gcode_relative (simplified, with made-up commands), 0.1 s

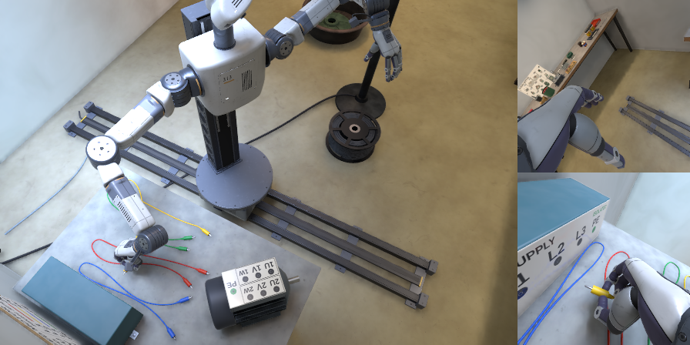R 450 -659 44, 17 -25 -95, -82 -57 0, 2, tips 18 34 106, 18 58 108, 6 45 63, -10 43 56, -22 42 51. L 429 401 387, 0 0 -100, -100 0 0, 96, tips 15 12 123, 21 -106 124, 4 -106 125, -13 -107 122, -28 -104 102. Base. Camera 1029 -493 1289, -44 29 -85, 55 83 -1

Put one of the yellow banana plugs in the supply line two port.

T1 G91 G1 X1.2 Y-6.2 Z0.3 A0.1 B0.0 C-1.8 S0.0
